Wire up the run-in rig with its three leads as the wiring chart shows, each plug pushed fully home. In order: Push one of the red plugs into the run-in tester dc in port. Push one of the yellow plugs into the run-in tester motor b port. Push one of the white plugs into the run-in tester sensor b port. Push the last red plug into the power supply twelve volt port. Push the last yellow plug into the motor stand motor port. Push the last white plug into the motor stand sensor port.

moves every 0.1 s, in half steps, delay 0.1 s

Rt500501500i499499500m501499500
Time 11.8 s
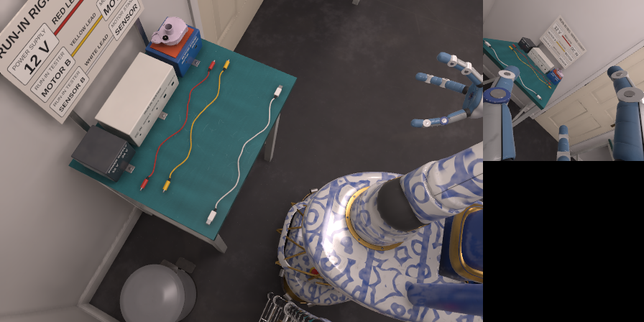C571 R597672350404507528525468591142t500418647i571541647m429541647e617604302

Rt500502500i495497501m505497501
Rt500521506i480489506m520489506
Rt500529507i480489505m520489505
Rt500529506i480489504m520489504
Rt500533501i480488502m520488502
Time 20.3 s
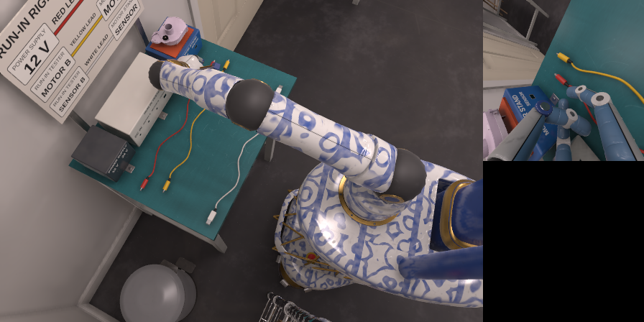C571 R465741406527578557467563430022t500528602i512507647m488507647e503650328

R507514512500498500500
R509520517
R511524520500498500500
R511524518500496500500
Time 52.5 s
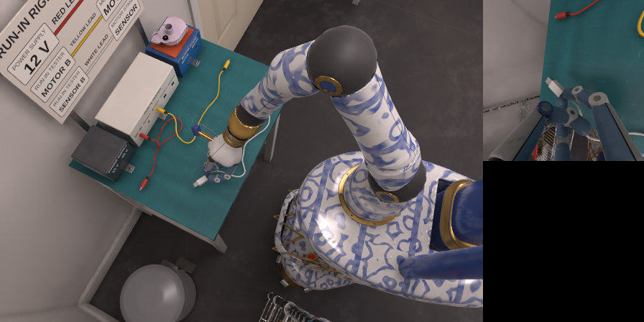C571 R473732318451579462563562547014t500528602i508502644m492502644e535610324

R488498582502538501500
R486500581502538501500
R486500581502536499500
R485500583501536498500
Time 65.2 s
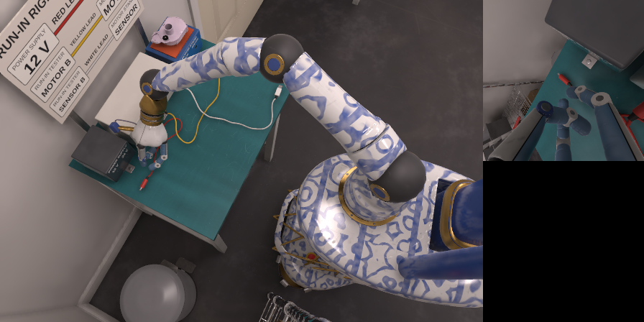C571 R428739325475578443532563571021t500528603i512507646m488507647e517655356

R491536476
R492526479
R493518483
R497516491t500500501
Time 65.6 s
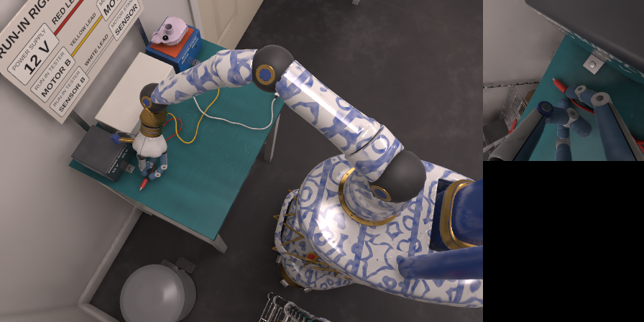C571 R426747320476578442531563571021t500528601i512507646m488507647e514661354

R499512498
R500510500t500500502i500501501
Ri500503502m500504501
R499508498i501506503m500507502
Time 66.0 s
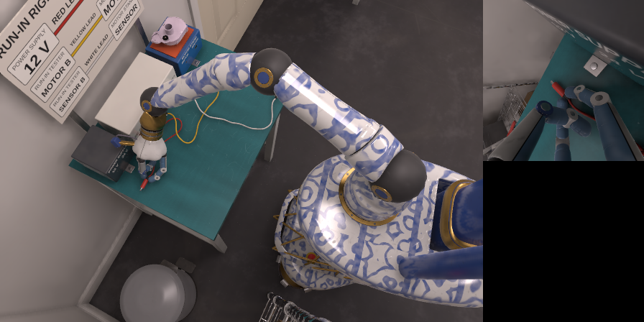C571 R426749319476578442531563571020t500528602i511504645m488504646e513662353

Ri502509504m501510503
Rt500500498i503512504m502513503
Ri504514505m502516503
R499510498500500500500
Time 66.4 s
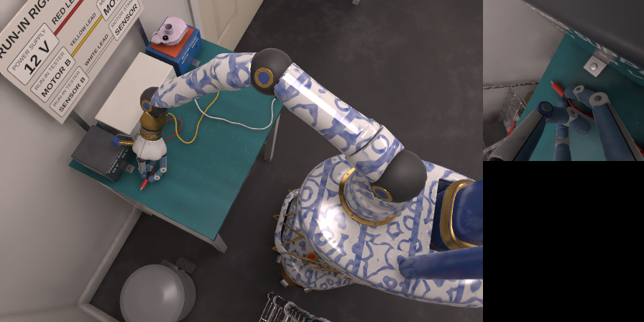C571 R426749319475578442531563571020t500528602i511505646m488505647e513662353

hold
Ri490494494m511494494
Rt500500501i485490490m517490490
R501514498
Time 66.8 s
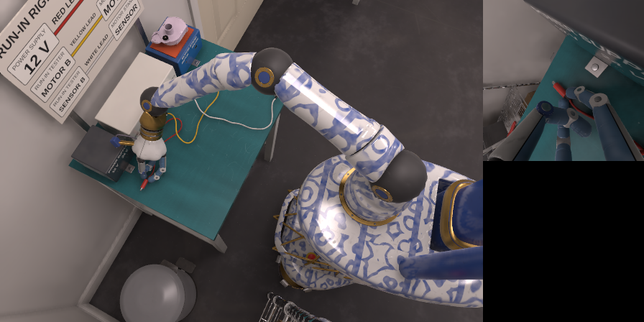C571 R426749319475578442531563571020t500528601i510507647m488506647e513662353

Rt500500502i489497494m511497494
Rt500500501m510501495
Rm511500495
Rt500500498i489498494m511498494
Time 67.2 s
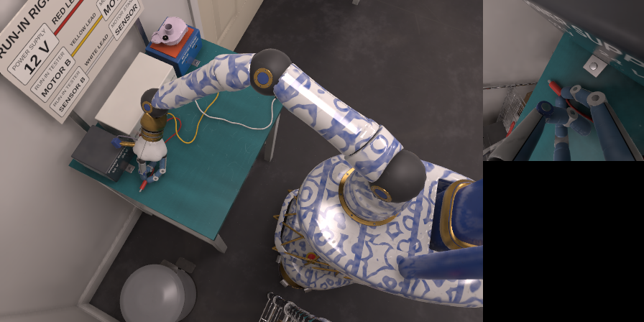C571 R426750319475578442531563571014t500528603i509499644m492500644e513662353

hold
hold
hold
hold
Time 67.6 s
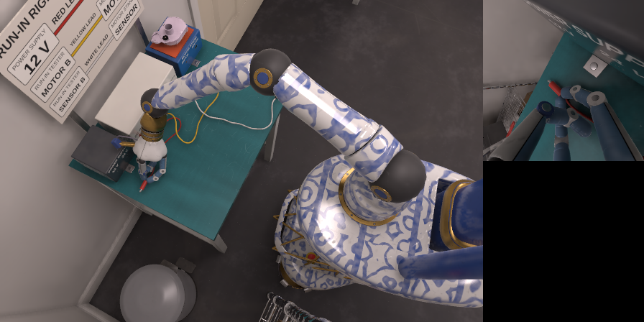C571 R426750319475578442531563571014t500528601i508499644m492499644e513662353

R500494500
R500488500
R500474500498504499500
R501464498498508499500
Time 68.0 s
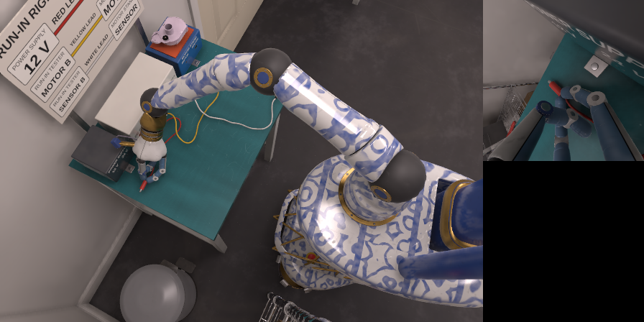C571 R426749319475578442531563571014t500528600i508499644m492499644e513662353

R501452496499516498500e519460508
R499444496497522497500e523452507
R501444496495528496500
R502454494495534496500
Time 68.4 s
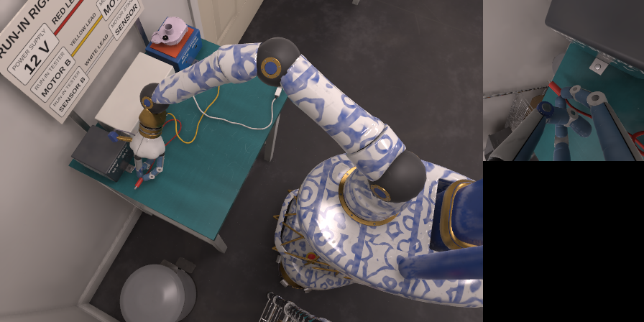C571 R426740318470577444540563566014t500528601i508499644m492499644e517653354

R502468492493536496500
R502480494493534496500
R503490497495534496500
R504496495495536496500
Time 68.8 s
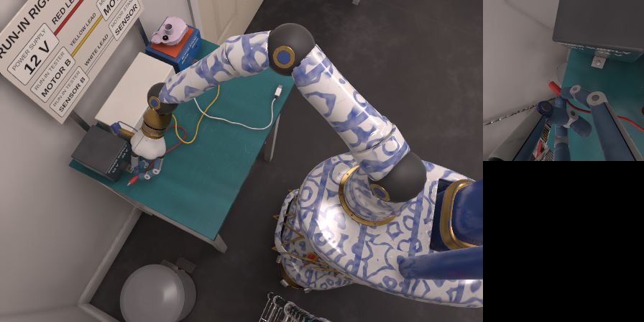C571 R426732317459576450557564551014t500528600i508499644m492499644e521643353

R504498493495536496500
R504500493495536496500
R502500494495536496500
R502498494495536496500
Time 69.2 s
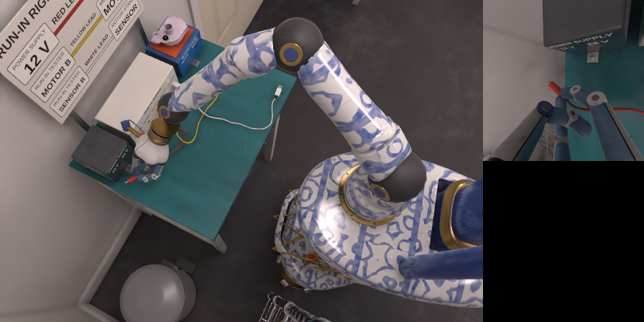C571 R426732316449576459570564531014t500528601i508499644m492499644e524636351

R502498494495536494500
R504500493495534494500
R504500495495536496500
R502498494495536496500
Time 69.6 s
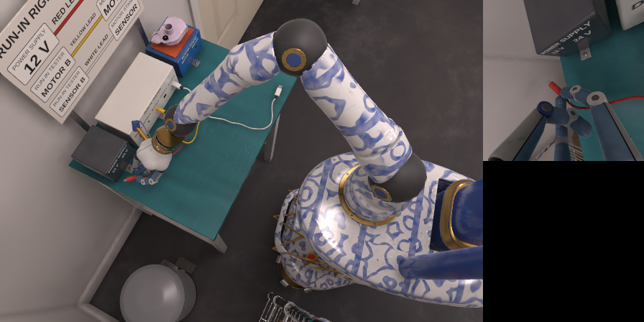C571 R427732316442576471578562509014t500528600i508499644m492499644e523631345

R502498492495536494500
R502500492495536494500
R500504494497536495500
R498508493495536494500
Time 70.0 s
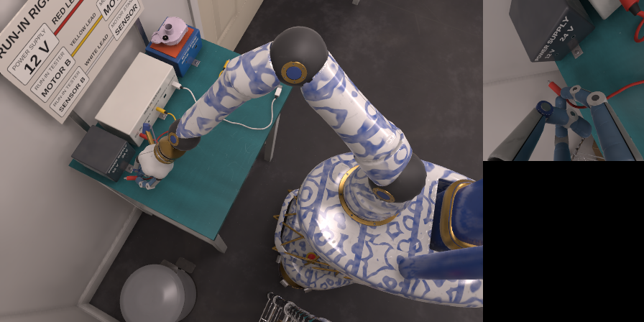C571 R427732315439577484579560485014t500528600i508499644m492499644e522626336

R494516494495536496500
R489524495497534497500
R487530496497532495500
R487530496497528497500
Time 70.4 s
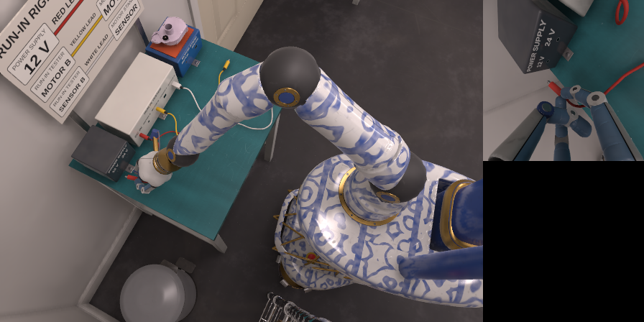C571 R426735314438579497574556462014t500528601i508499644m492499644e517625325

R488524498499520498500
R494518500499512498500
R496508499500506500500
hold
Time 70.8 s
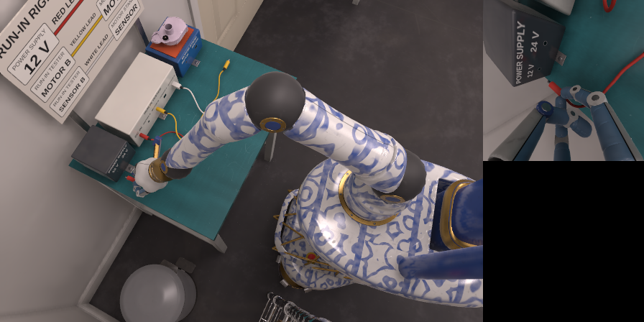C571 R423741314441580505568554450014t500528600i508499644m492499644e512628317

hold
hold
R498500501
R492500506501502502500
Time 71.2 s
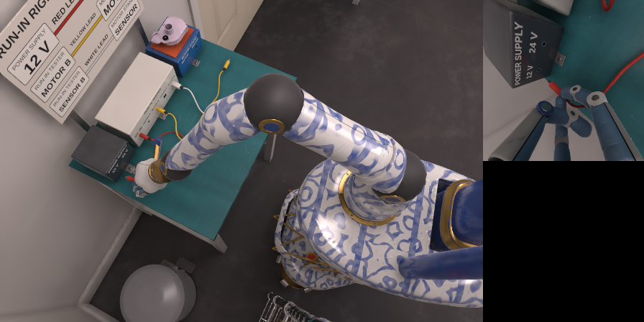C571 R423741314440580506567554450014t500528601i508499644m492499644e512628317

R484502510503504503500
R481502513503504505500
R481500513
R484500512501502502500
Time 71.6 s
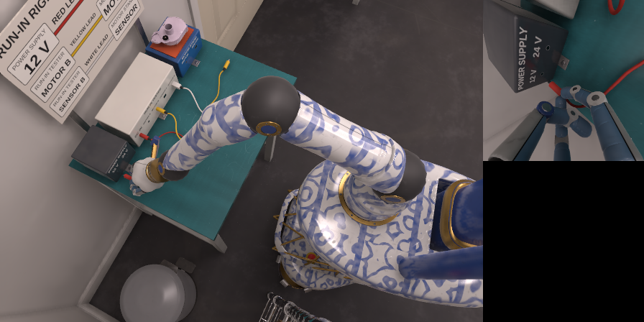C571 R420742316439579508565556449014t500528600i508499644m492499644e510630318

R486500506
R488498505
R493498504
R495500503
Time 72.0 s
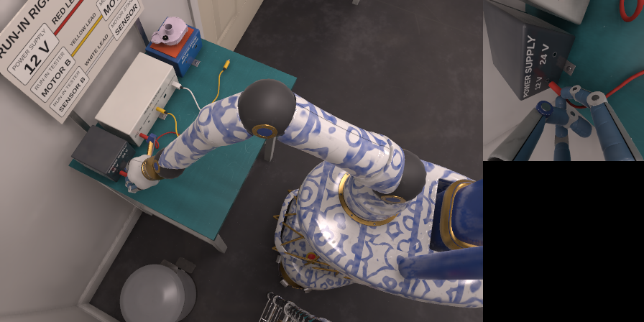C571 R417742318438578509564557449014t500528600i508499644m492499644e509631317

hold
hold
R499498502
hold
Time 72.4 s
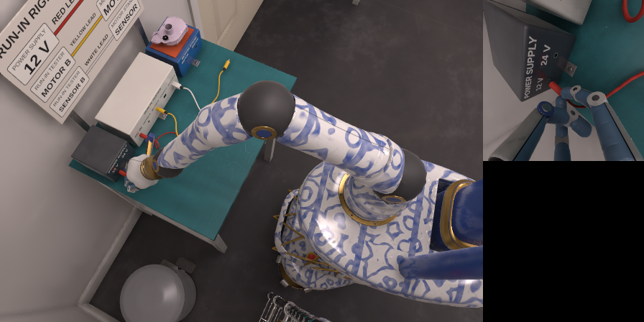C571 R417742318438578509564557449013t500528601i508499644m493500644e509632316

hold
R497498503
R494494505
R492492506
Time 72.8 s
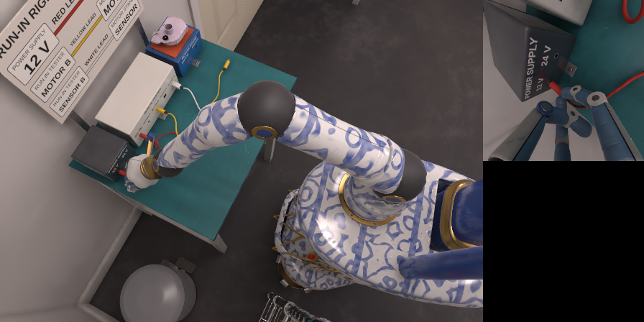C571 R417741319438578509564557449013t500528600i508500644m493500644e509632316

R488492507
R484494510
R484496512
R481496513
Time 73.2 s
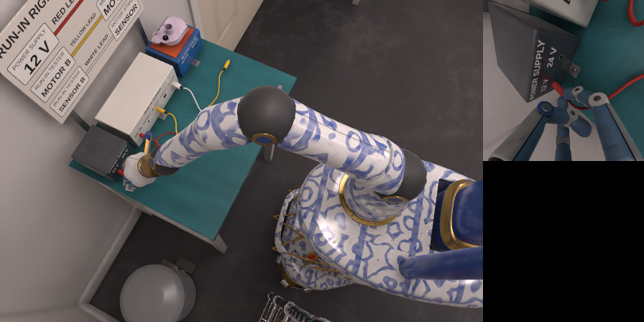C571 R415740319438578509565557449015t500528601i508504645m493504645e509632314

R481494513t500499499
R482496511
R484496510m510492493
Rt500500501i489490492
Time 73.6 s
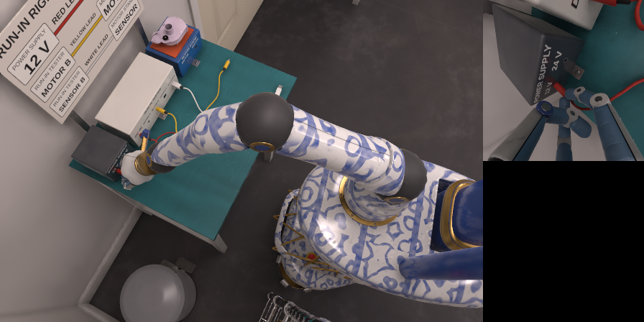C571 R414740320439578508565556449016t500528600i509507645m493507645e508632311

Ri489490492m510491493
R489500507t500501502i488490493
R494502505t500501502
R499504502
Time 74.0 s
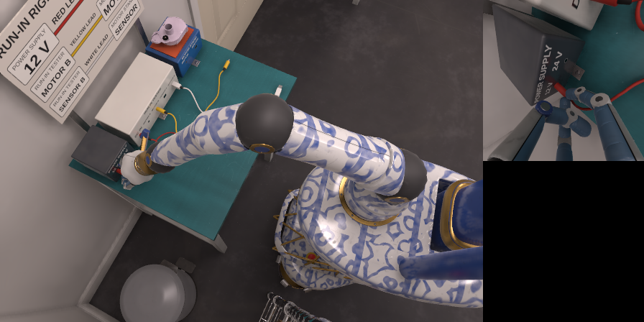C571 R414740320439578508565556449017t500528601i509507645m493507645e508632310

R502506499
R505504497
R505502497
R502502499t500499498m512496493
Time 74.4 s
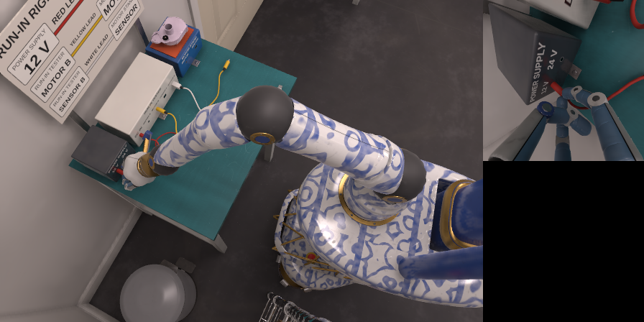C571 R415741320438578509564557449014t500529602i508501644m493501644e508632314

Ri489496493m512496492
Ri489496493m513495492
Rt500500501i488496492m513495491
Ri506504501m495503501
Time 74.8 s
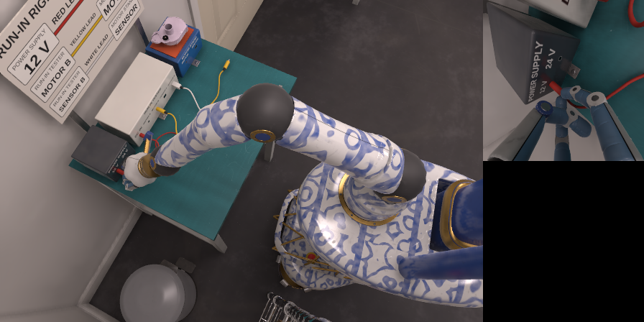C571 R415741319438578509564557449013t500528600i508499644m493500643e508632315

Ri509506501m491506501
Rt500500501i508507501m492506500
Ri508506502m492506502
Rt500500499i500503502m499503502
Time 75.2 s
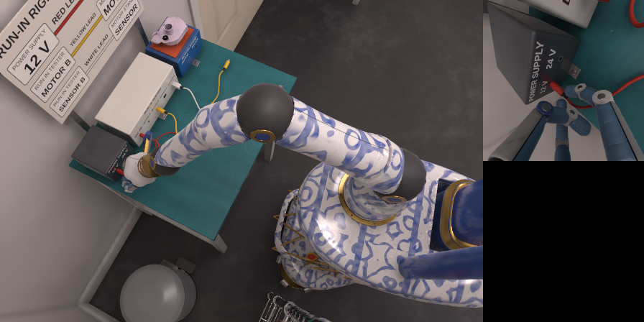C571 R415741319438578509564557449023t500528602i515504644m486504643e508632315

Rt500500498i497501502m502502503
hold
Ri496500500m503500501
Ri498500500
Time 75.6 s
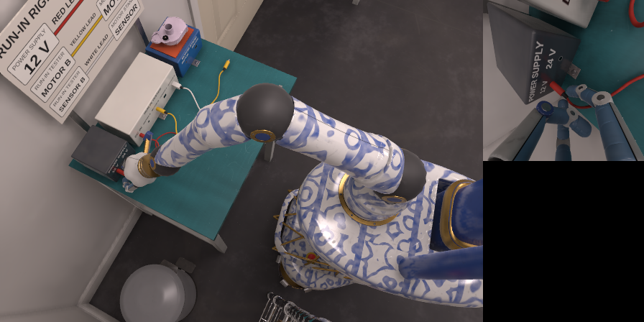C571 R415741319438578509564557449023t500528600i514506647m487507646e509632315

Rt500500501
hold
Rt500500502
hold
R500498500
R500492500
R504484499t500500499
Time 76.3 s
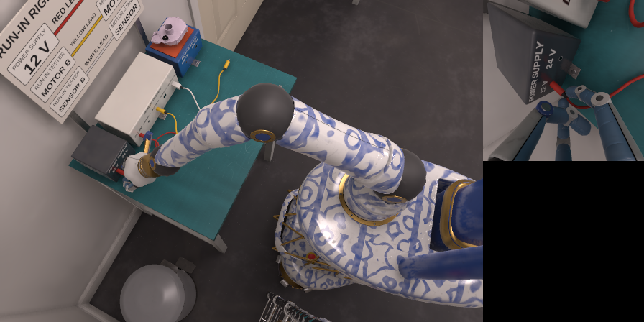C571 R415741319438578509564557449021t500528603i512506646m488507647e509632315

R512474495t500500498
R517464491
R527456485
R537450482t500500501
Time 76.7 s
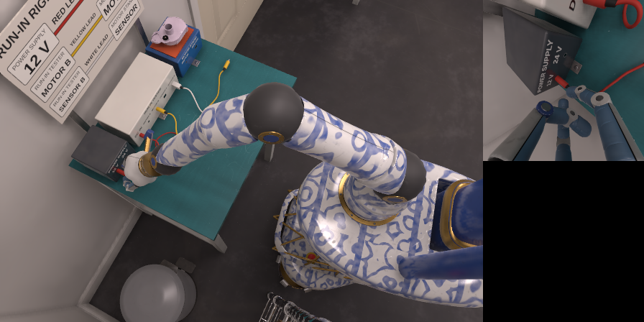C571 R418734318438578509564557449021t500528601i512506646m488507647e511627313

R539454483
R537462482t500500502
R527474487
R519484491
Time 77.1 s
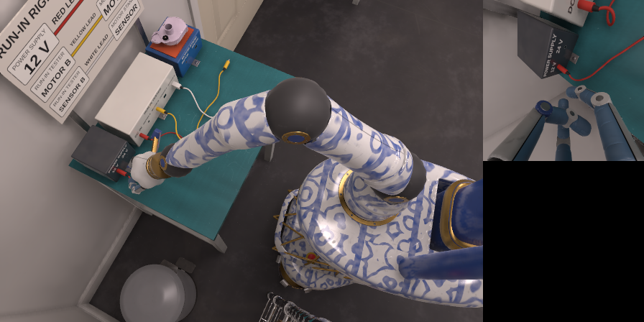C571 R426725314438578509564557449021t500528602i512506646m488507647e519618309

R509492497
Rt500500498
R500500500
hold
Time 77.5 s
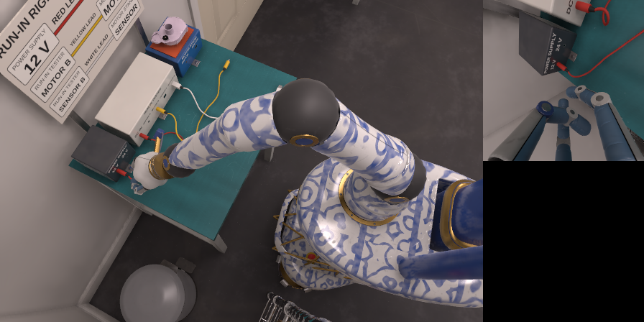C571 R427723314438578509564557449021t500528602i512506646m488507647e522616307

hold
R499500502500498500500t500500501
R499502504504492499500
R500502506511484497500
R499502510518476495500t500500501
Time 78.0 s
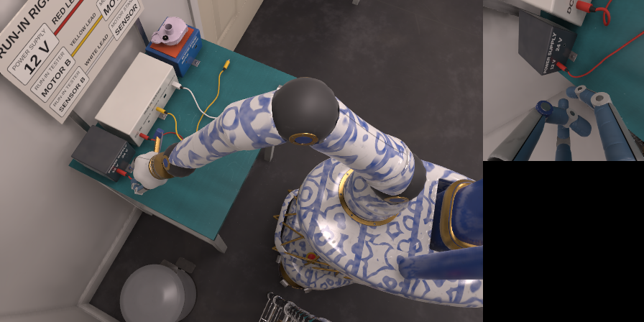C571 R427724314438578509566558451021t500528601i512506646m488507647e521616308

R497504511525466495500
R497508518531458493500
R499510523536450492500t500500499
R501512525541440489500t500500498
